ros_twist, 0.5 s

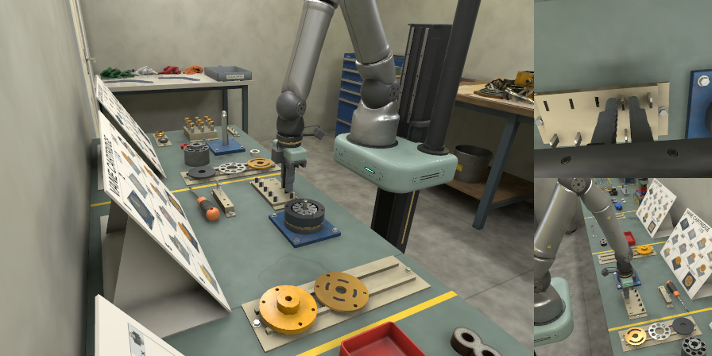R 391 66 36, 0 0 -100, 2 100 0, 13. Base. Camera 816 794 447, -40 -81 -42, -90 44 2

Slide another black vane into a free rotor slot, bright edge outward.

twist: {linear: {x: 0.001, y: 0.000, z: -0.005}, angular: {x: 0.00, y: 0.00, z: 0.00}}
gripper: {position: 0.000}
cmd_vel: {linear: {x: 0.000, y: 0.000}, angular: {z: 0.000}}
